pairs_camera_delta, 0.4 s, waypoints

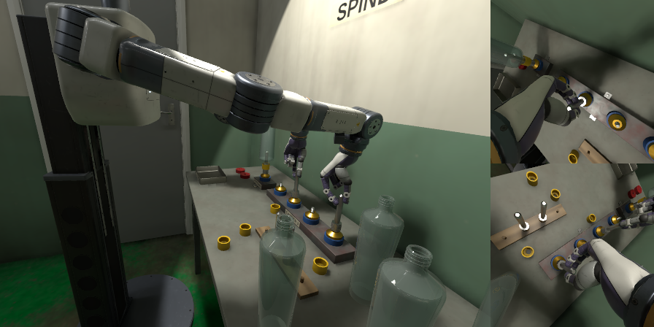R 274 104 637, 24 97 -4, -61 18 77, 11, tips 15 33 124, 25 58 126, 5 61 125, -10 41 57, -21 41 52. L 201 39 844, -8 99 -14, -5 -15 -99, 11, tips 17 -35 124, 24 -58 125, 6 -64 125, -10 -41 58, -21 -40 52. Base. Camera 1166, 4 -95 -30

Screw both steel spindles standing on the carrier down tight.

R: position x=+2 y=-1 z=-1 rotation rx=-3.0 ry=+56.6 rz=+17.6 grip=-11 thumb thumb_x=+2 thumb_y=+15 thumb_z=-5 index index_x=-2 index_y=-8 index_z=-3 middle middle_x=+0 middle_y=-9 middle_z=-4 ring ring_x=+0 ring_y=+2 ring_z=-2 little little_x=+0 little_y=+1 little_z=-1 | L: position x=+1 y=+0 z=+0 rotation rx=-3.0 ry=+56.4 rz=+17.4 grip=-11 thumb thumb_x=-1 thumb_y=-14 thumb_z=-5 index index_x=-1 index_y=+6 index_z=-2 middle middle_x=+0 middle_y=+9 middle_z=-4 ring ring_x=-1 ring_y=-1 ring_z=-2 little little_x=+0 little_y=-1 little_z=+0 | base forward=+0 left=+0 turn_left=+0.0
